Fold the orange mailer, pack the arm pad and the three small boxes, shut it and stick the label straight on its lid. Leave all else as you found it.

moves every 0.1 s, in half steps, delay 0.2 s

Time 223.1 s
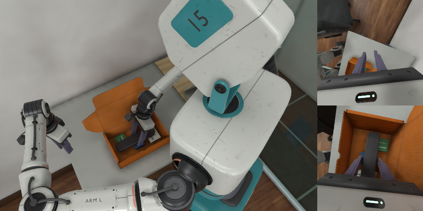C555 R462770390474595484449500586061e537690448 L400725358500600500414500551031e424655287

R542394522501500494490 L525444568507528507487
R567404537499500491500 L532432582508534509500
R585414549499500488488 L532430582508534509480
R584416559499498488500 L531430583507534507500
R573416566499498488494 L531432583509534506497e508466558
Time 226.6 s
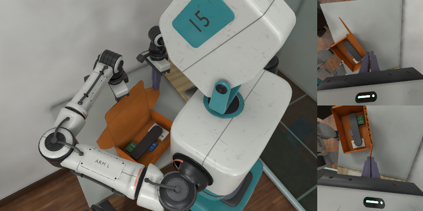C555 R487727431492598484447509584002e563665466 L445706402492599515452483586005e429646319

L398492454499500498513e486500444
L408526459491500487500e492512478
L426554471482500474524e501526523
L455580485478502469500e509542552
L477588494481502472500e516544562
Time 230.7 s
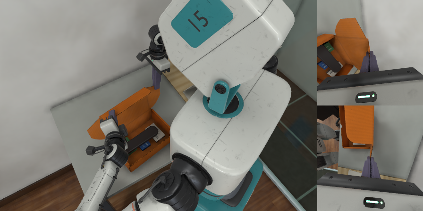C555 R487727432492599485448509585002e563665466 L444714391478536590474408530002e438681258

L501510502529498524500e545560484
Le526536492
L499498503490498492500
L498492504474498479500
L496492505471498476515
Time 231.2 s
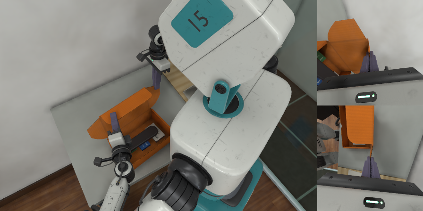C555 R487727432492599485448509585002e563665466 L444715390475521594485403518002e444689255

L495494506473498475510
L495494506470498474522
L493494505468498471500
L492494503467498469500
L487490499465498471516
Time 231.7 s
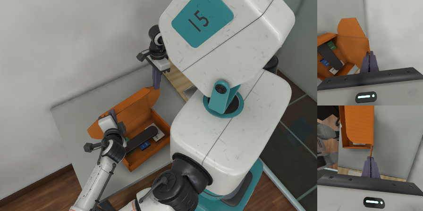C555 R487727432492599485448509585002e563665466 L444713392485555582462420546013e432672264

L484486494462498470500
L474482484462500470500
L448480460469500473500
L427484444471498479500
L432498455460498484500
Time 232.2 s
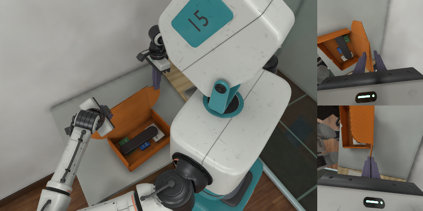C555 R487727431492599485448509585002e563665466 L436709387503581559443453567029e427660272

L448512478447498486500
L461520493438496487500
L469526494442494489500
L478542493454496493500
L485550493468498496500
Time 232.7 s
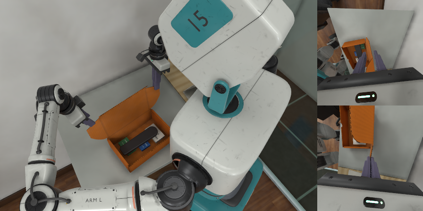C555 R487727431493599485448509585002e563665466 L422712380516597516437497578029e424654296

L493534497483498500500e502500535
hold
L500500500
hold
hold
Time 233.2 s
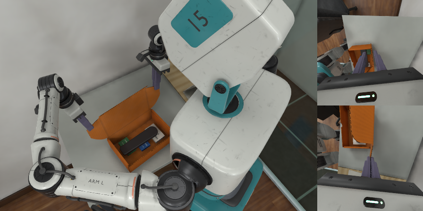C555 R487727431492599485448509585002e563665466 L420719379518598501436510576029e425655305

L498534504501506502494
L496562508504512502470
L497548507504510502500
hold
hold
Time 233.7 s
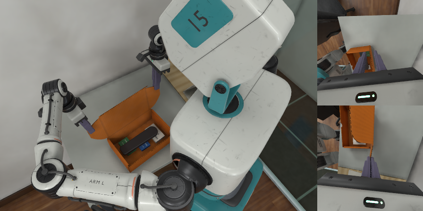C555 R487727431493599485448509585002e563665466 L420727380516599502441508580015e425659306

L498498501
R498504501502500499500 L495500506500502500500
R498504501502498499500 L489498515500504500500
R499506503502500499500 L486498522500504500500
R499506503502504499500 L484498526501504502500
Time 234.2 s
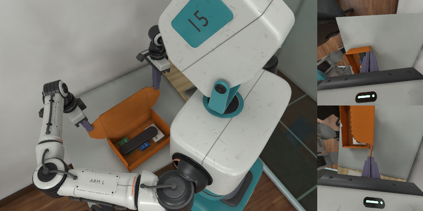C555 R487727431492599485447509585002e563665466 L419728382516599501442508581002e425659308

R498506504503506498500 L483498529501504502500
R498506504503508498500 L483498529501506502500
R498506504502506499500 L485498525
R499506503502504499500 L489498520501504502500
L494498512
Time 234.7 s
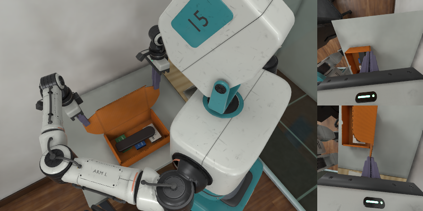C555 R486727432491599485451509587002e563665466 L414727389516599500446509584002e428659317

hold
hold
hold
R505502489502526496500 L507498493498476501500
R508500477503550493500 L513498484497454502500e489490459
R507498471503558493500 L518498480498446504500
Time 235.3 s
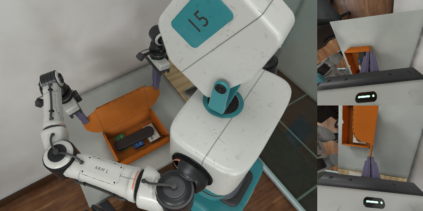C555 R487727432491599486454509589002e564665466 L414727390516599500445509583002e428659317

R504500471503560493500e482492498 L521496481498442504500
R502500472503560493500 L523496487497440502500
R498500472500560493500 L524498489497440502500
R493500473500560493500 L525498490497440502500
R492500474501560494500 L527498493497442502500
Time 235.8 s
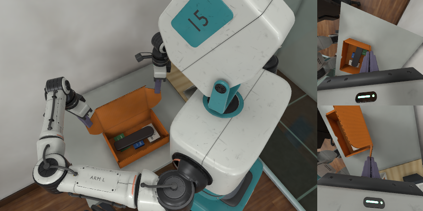C555 R488726424489599494509507599002e560665465 L419727385510599506410506542002e425657306

R489500474501560494500 L528498498497442502500
R486500476501560494500 L527498501497442502500
R484500477501560494500 L527498503497442502500e500488507
R482500478501560494500 L526498506498440504500
R480502482501558494500 L526498509498440504500
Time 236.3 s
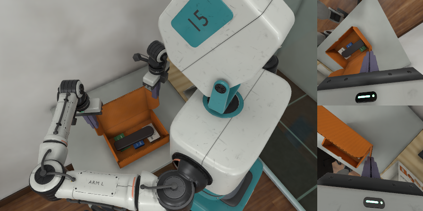C555 R485726417493600502562503579002e548665462 L426726384502600507401503487002e425656304

R482504481502554496500 L523500506499446503500
R498512470512534506500 L524510486513466508500
R518524459523512516500 L525522463526488513500
R527532452524500517500e468512478 L526532453528500512500
R527540452520500511500e459502475 L524538454520500508500
